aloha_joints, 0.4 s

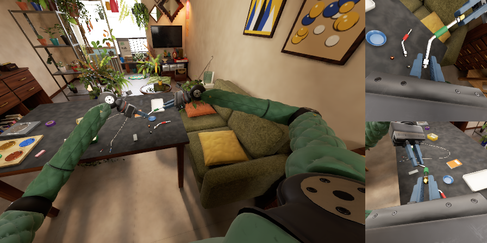R joints 59 64 -61 118 -81 35 145, 753 -200 211, 42 79 -44, 91 -37 20, 12. L joints 50 21 -43 99 -95 79 -14, 781 -78 161, -5 -77 -63, -93 -18 30, 18. Torso joints 568. Camera 141 -38 599, 71 -32 -63, -41 -91 0
[0.880, 0.371, -0.746, 1.724, -1.661, 1.381, -0.242, 0.16, 1.036, 1.123, -1.063, 2.055, -1.419, 0.614, 2.530, 0.11, 0.568]

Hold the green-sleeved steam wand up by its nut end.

[0.880, 0.373, -0.746, 1.724, -1.662, 1.381, -0.242, 0.00, 1.035, 1.124, -1.062, 2.057, -1.417, 0.614, 2.530, 0.22, 0.568]
